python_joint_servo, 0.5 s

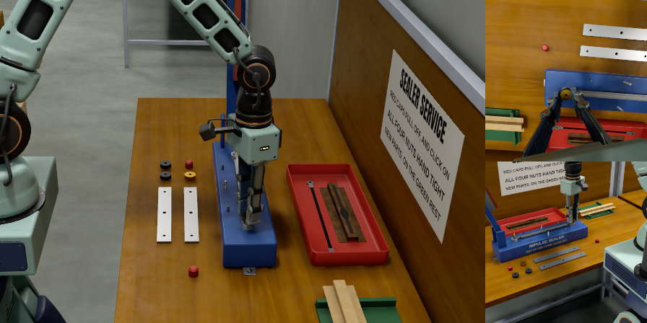R joints -29 27 -24 114 16 42 156, 463 67 98, 0 0 -100, -34 94 0, 23. Torso joints 383. Base. Camera 324 -1057 806, 9 88 -47, 100 -9 4
arm.servo_j([-0.502, 0.465, -0.415, 1.995, 0.271, 0.731, 2.720])
arm.gripper.move(0.023)
torso.move(0.383)
base.move(0.000, 0.000, 0.000)

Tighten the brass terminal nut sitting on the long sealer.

arm.servo_j([-0.385, 0.445, -0.276, 1.995, 0.180, 0.720, 2.198])
arm.gripper.move(0.033)
